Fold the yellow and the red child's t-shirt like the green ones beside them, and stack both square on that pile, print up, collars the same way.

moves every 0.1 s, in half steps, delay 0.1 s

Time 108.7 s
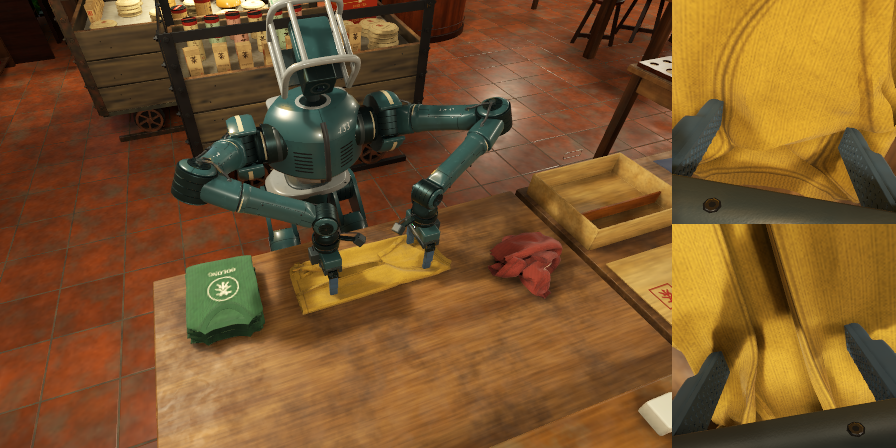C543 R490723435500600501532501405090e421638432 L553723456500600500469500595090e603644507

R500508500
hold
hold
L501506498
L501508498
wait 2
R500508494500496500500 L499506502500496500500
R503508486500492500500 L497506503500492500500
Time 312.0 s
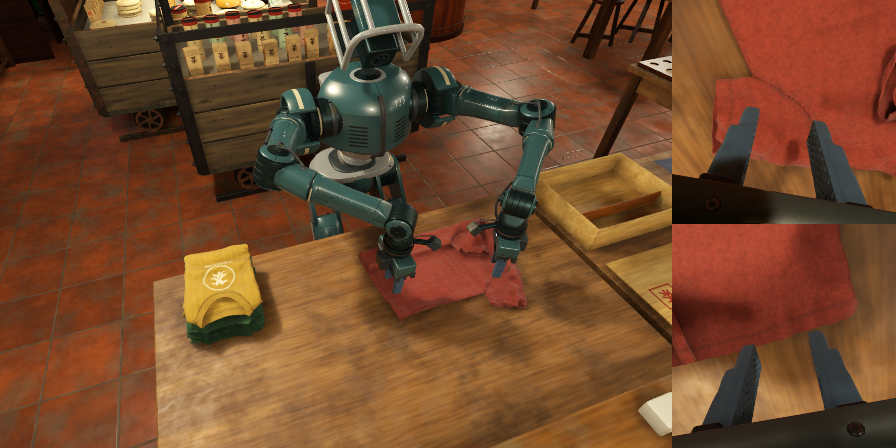C543 R531709418499600503532504405039e463636442 L597709429501600500523500597039e627641497

R504500495 L504500493
R506502487 L510502484
R511504480 L513504475
R514506477 L517506470
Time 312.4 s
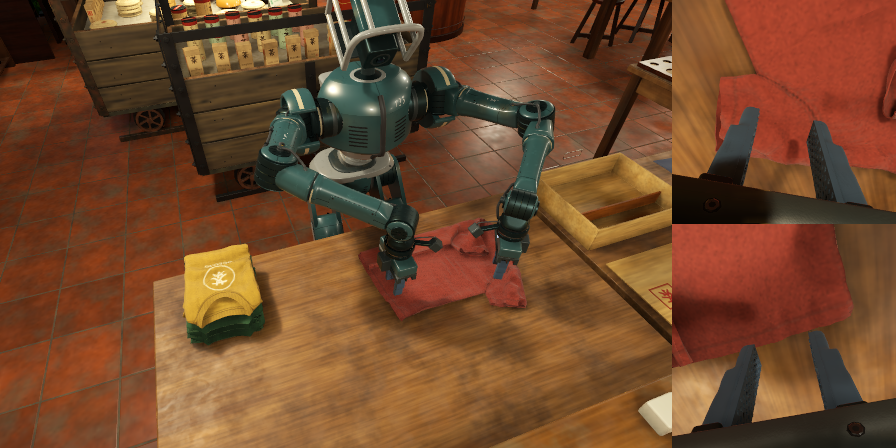C543 R532709416499600503532504405039e465637442 L599709427501600500523500597039e625642495

R515506473 L518506464500498500500
R517506470 L521506463
R517506470 L521504463
R515506475 L519506468
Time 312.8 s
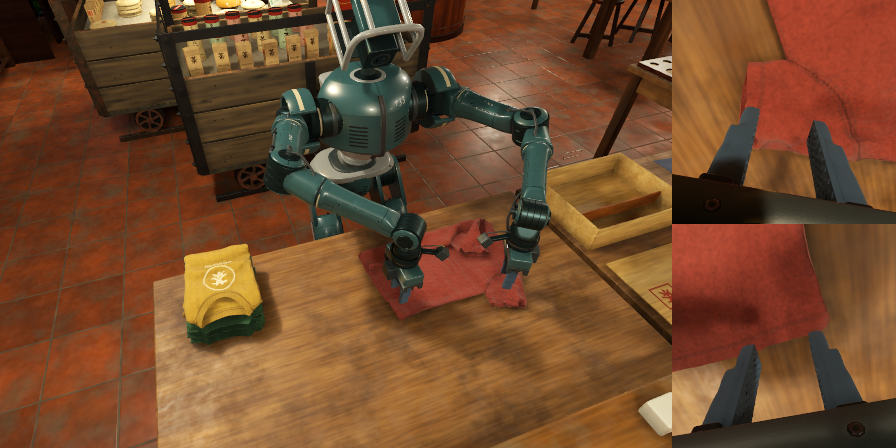C543 R535711410499600503532504405039e471640441 L603710419500600500522499597039e619645491

R511504480 L515504473
R510502484 L511502480499498502500
L506502489
hold
